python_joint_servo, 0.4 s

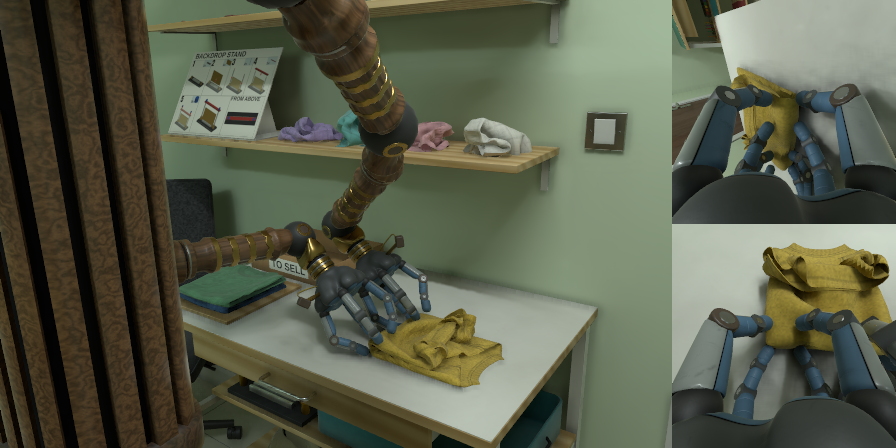R joints -7 59 -118 46 64 -94 -65, 628 -103 35, 0 -74 -67, -71 47 -52, 52, tips 0 -35 178, 36 0 178, 0 36 178, -36 0 178. L joints -3 -3 -13 90 47 -76 -37, 490 -93 36, 0 -74 -67, -71 47 -52, 53, tips 0 37 179, 36 0 179, 0 -36 178, -36 0 178. Torso joints 522. Base. Camera -436 -726 617, 75 59 -28, 61 -79 -4
right.servo_j([-0.131, 1.038, -2.056, 0.802, 1.118, -1.647, -1.134])
right.gripper.move(0.052)
right.move_thumb(0.000, -0.035, 0.178)
right.move_index(0.036, 0.000, 0.178)
right.move_middle(0.000, 0.036, 0.178)
right.move_ring(-0.036, 0.000, 0.178)
left.servo_j([-0.061, -0.059, -0.220, 1.573, 0.816, -1.324, -0.638])
left.gripper.move(0.053)
left.move_thumb(0.000, 0.037, 0.179)
left.move_index(0.036, 0.000, 0.179)
left.move_middle(0.000, -0.036, 0.178)
left.move_ring(-0.036, 0.000, 0.178)
torso.move(0.522)
base.move(0.000, 0.000, 0.000)

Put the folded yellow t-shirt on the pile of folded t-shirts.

right.servo_j([-0.121, 1.034, -2.059, 0.803, 1.112, -1.643, -1.136])
right.gripper.move(0.040)
right.move_thumb(0.000, -0.032, 0.179)
right.move_index(0.032, 0.000, 0.179)
right.move_middle(0.000, 0.031, 0.179)
right.move_ring(-0.032, 0.000, 0.179)
left.servo_j([-0.068, -0.055, -0.229, 1.563, 0.817, -1.308, -0.631])
left.gripper.move(0.014)
left.move_thumb(0.000, 0.017, 0.170)
left.move_index(0.008, 0.000, 0.165)
left.move_middle(0.000, -0.009, 0.166)
left.move_ring(-0.008, 0.000, 0.165)
